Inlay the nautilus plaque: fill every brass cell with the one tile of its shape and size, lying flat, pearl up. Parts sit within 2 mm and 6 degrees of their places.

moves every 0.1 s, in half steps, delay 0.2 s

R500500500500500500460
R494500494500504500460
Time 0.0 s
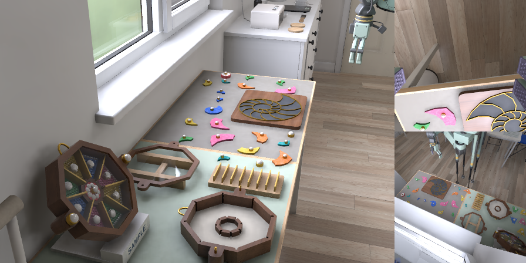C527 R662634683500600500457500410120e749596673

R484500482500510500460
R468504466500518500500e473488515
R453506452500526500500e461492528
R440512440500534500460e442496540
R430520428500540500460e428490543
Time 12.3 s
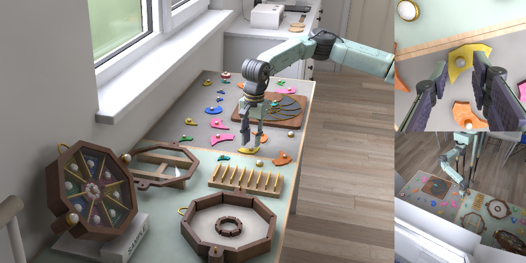C527 R549675587500600500415500553030e614610650

R500500500
R500500500500500500500
R500502500
R503510501
R503518501
R503520501
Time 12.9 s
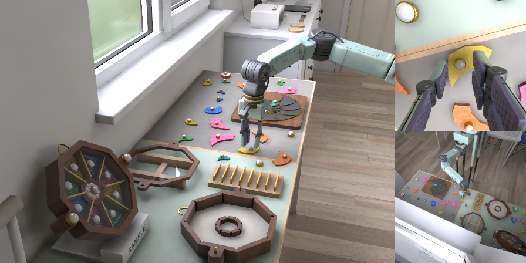C527 R549675587500600500415500553030e614610650

R501518502
R501512502
R500508500
hold
hold
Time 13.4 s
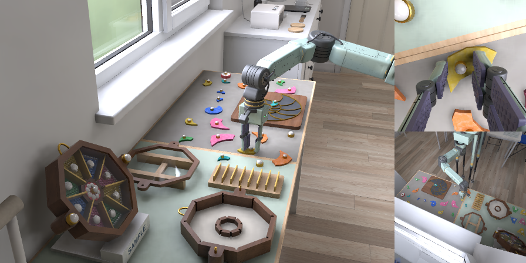C527 R550679587500600500415500553030e614612650

R500500500500500500470
hold
hold
hold
hold
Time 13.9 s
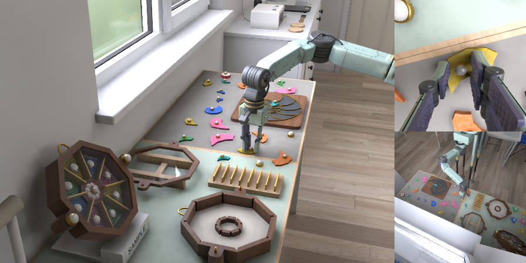C527 R550680587500600500415500553018e614612650

hold
hold
hold
hold
hold
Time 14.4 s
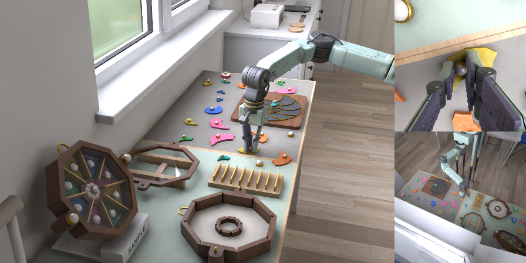C527 R550680587500600500415500553013e614612650

R500482500
R499464503
R499442509500506500500
R501434521500518500500
R502446550500542500500
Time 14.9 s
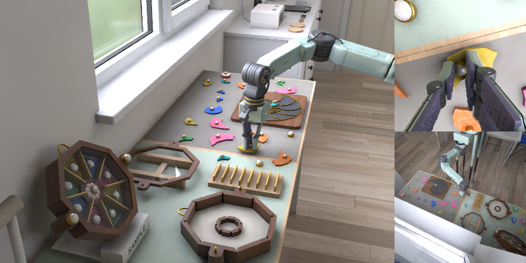C527 R550675588500600500416500554013e615609650

R505464578499564498500
R503480594500574500500
R504488596500576500500
R503494594500576500500
R504498596500578500500
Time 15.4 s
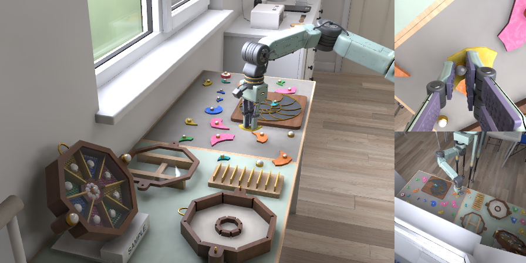C527 R550664605500600500452500588013e624602661

R504500596500576500500
R503500594500576500500
R503502594502578499500
R503504594502576499500
R502508596500578500500
